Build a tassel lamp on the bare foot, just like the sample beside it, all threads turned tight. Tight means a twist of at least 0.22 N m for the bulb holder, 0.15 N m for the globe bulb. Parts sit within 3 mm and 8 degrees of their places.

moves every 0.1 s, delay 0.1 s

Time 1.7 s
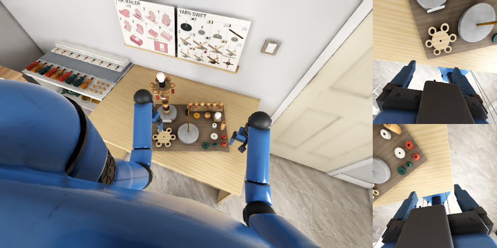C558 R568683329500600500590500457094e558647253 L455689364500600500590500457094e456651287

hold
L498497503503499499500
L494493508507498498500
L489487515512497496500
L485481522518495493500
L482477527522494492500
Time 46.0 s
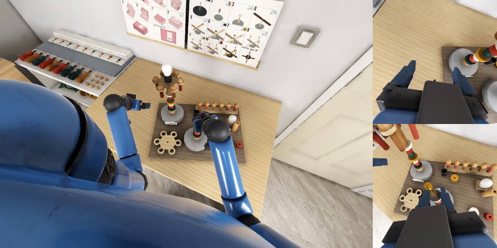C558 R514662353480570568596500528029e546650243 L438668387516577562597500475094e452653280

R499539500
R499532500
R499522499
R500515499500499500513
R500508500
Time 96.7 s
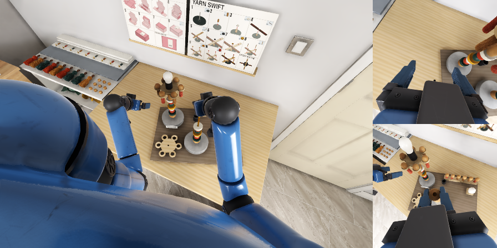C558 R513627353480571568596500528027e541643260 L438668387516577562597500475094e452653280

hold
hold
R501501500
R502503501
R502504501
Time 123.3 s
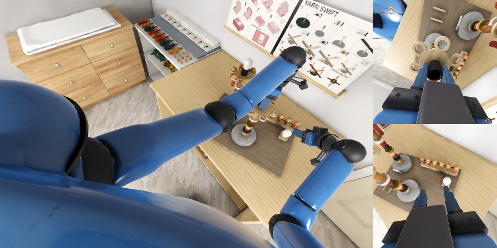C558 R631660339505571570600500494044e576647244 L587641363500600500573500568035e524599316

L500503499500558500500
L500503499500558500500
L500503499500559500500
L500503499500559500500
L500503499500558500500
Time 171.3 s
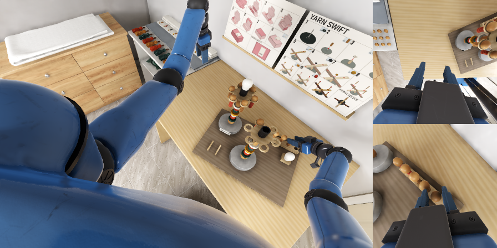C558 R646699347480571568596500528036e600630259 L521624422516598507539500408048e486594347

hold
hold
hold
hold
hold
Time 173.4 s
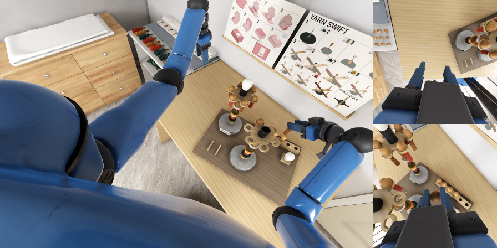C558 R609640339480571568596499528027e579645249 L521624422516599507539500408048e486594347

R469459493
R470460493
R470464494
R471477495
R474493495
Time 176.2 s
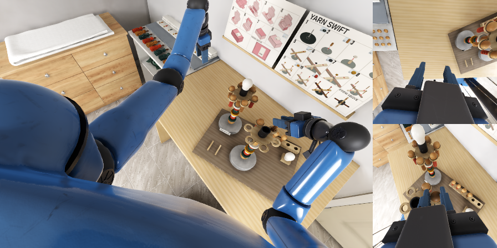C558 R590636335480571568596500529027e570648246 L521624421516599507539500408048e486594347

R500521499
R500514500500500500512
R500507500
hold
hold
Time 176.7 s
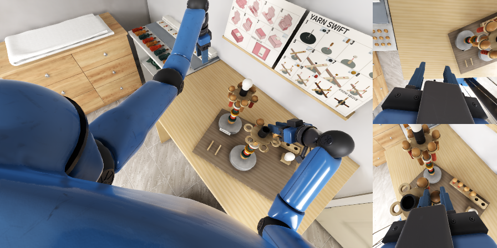C558 R590643335479571568596500529029e568650242 L521624421516599507539500408048e486594347

hold
hold
hold
hold
R500491500
R501480500500500500503
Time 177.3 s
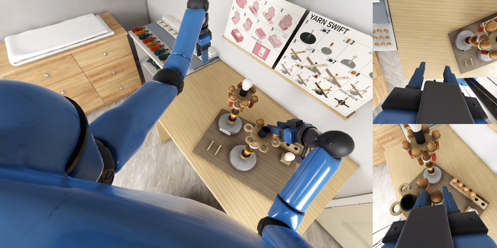C558 R591640335479571568596500529039e568649243 L521624422516599507539500408048e486594347

R504471502501501500500
R510470505502501501500
R520491511504502502500
R530516515506503502500
R533531515506502501500
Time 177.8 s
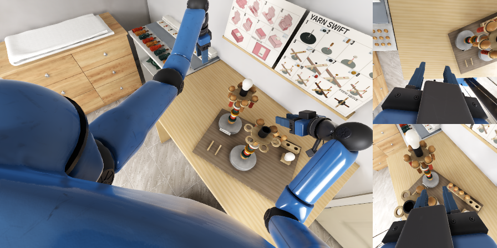C558 R599635340480566572597500526039e574647248 L521624421516598507539500408048e486594347

R533535514505501501500
R531537512504500501500
R529539510503500500500
R529540510502500500500
R529540510502500500500
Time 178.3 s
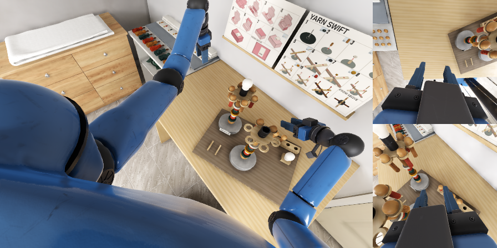C558 R617657347479561577596500526042e577646246 L521624422516598507539500408048e486594347

R529539510502499500500
R529540509
R528539509502500500500
R527537509502500500500
R523531507
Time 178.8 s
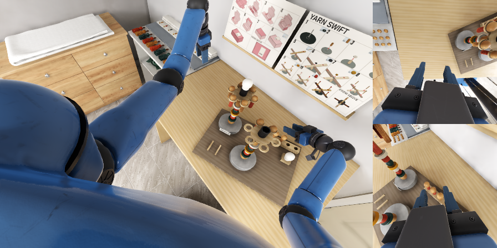C558 R632677352477558578596500528042e586642251 L521624422516598507539500408048e486594347

R517524505500500500500
R511516503
R506509502501500500500
hold
R501501499
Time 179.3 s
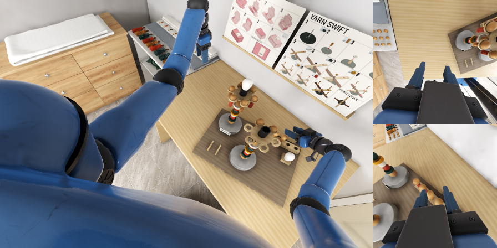C558 R637684354477557579596500528042e592638254 L521624421516599507539500408048e486594347

R500500499
hold
hold
R500508500
R500518500
R500525500499500500500
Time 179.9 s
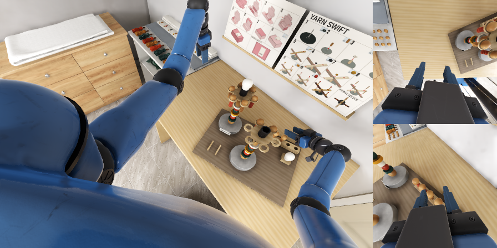C558 R637688354477557579596500528042e593637255 L521624422516598507539500408048e486594347

R500527500
R500524500
R500518499
R500509499
hold
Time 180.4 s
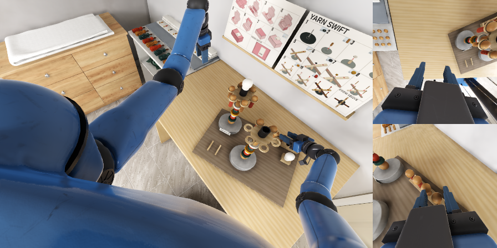C558 R637699353477558578596500528042e596634258 L521624421516599507539500408048e485594347

hold
R500500500500500500460
R500500500500500500460
R500499500500500500460
hold
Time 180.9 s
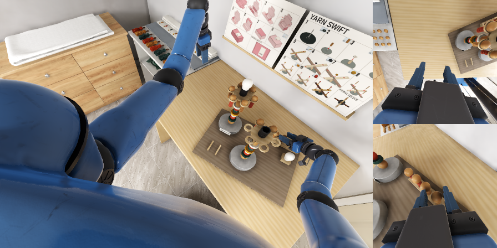C558 R637699354477558578596500528037e596634258 L521624421516599507539500408048e486594347

R500500500500500500464
hold
hold
hold
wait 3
R500490500
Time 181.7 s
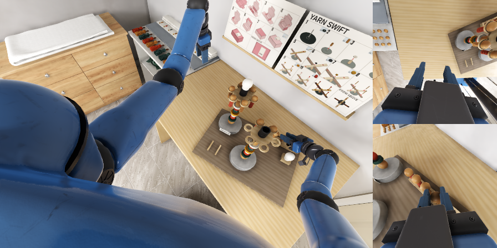C558 R637699354477558578596500528027e596633258 L521624422516598507539500408048e486594347

R500478500
R497465499500501500500
R493455498500503500500
R489451497500505500500
R486449497500506500500
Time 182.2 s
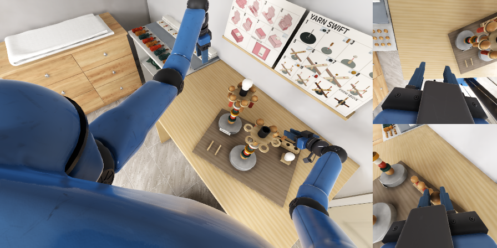C558 R635682353480558579597500525027e587641252 L521624421516599507539500408048e485594347

R485449497499507500500
R486450498499507500500
R486450498499507500500
R486450497499507500500
R486450497500506500500
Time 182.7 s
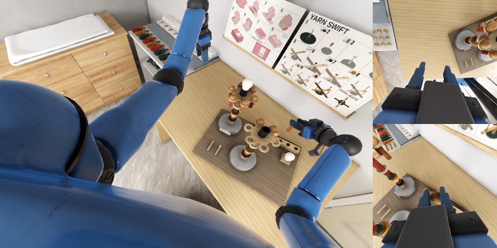C558 R627652351492560579599500510027e581644249 L521624421516599507539500408048e486594347

R486450497500506500500
R485450497499507500500
R484450496499508500500
R480453495499508500500
R474458494499509500500
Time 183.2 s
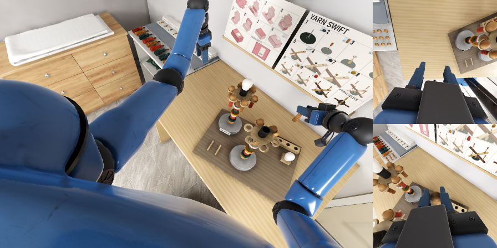C558 R619627349502561579600500497027e580642255 L521624422516599507539500408048e486594347

R466466493500511500500
R459476491501513500500
R454489489501514500500
R452498489502513500500
R452505489502513499500
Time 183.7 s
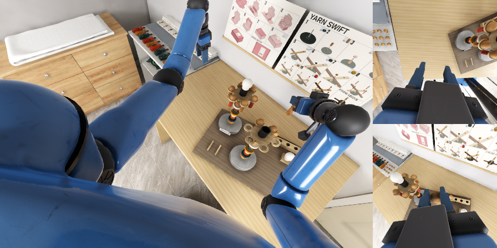C558 R598614345521560577597500474027e567645256 L521624421516599507539500408048e486594347

R453508488502513499500
R453510488502512500500
R455512489501511500500
R464515492500507499500
R475518494
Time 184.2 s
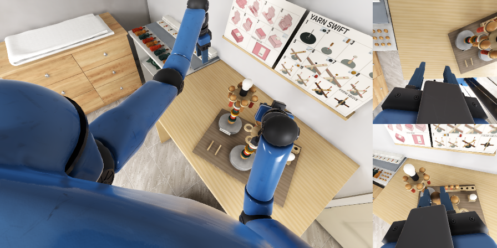C558 R573619339538557572588500453027e552649247 L521624422516599507539500408048e486594347

R487516497
R496511499500500501500
R499505500
hold
hold
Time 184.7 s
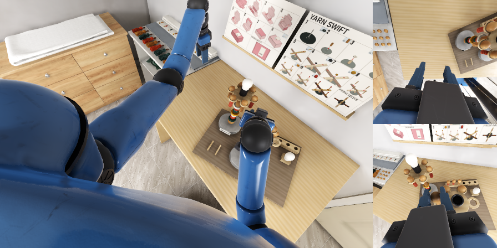C558 R567626338539558572588500452027e551651242 L521624422516599507539500408048e485594347

hold
R500500499
hold
hold
hold
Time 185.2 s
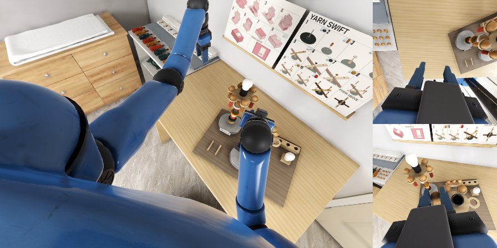C558 R567626338539558572588500452027e551651242 L521624422516599507539500408048e486594347

R500501500
R500503500
R501504500
R501505500
R500505500
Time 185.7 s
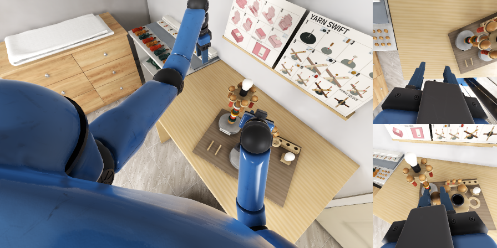C558 R568627338539558572588500452027e551651241 L521624421516598507539500408048e486594347

R500505500
R500504500
hold
hold
hold
R500508499
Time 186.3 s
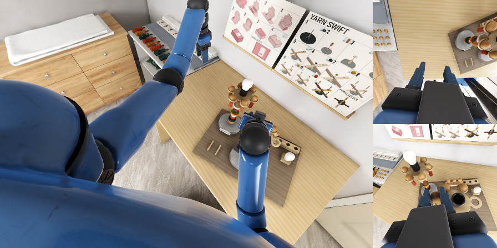C558 R568629338539558572588500452027e551652239 L521624422516599507539500408048e486594347

R500517499
R500523499
R499525499
R499521499
R500514500501500500512
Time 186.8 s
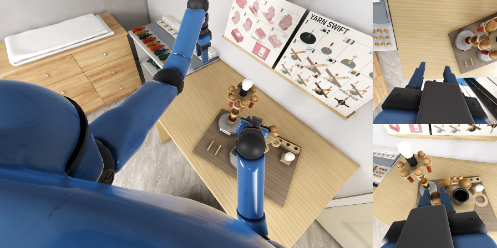C558 R567641338539558572588500452027e552653231 L521624422516599507539500408048e486594347

R500507500
hold
hold
hold
hold
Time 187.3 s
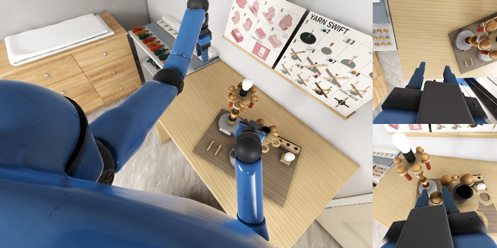C558 R568642338539557572588500452039e552653229 L521624422516599507539500408048e486594347

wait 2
R496494492
R493486485499500500503
R498476484499497500500
R507468489498495500500
R521466500497493501500
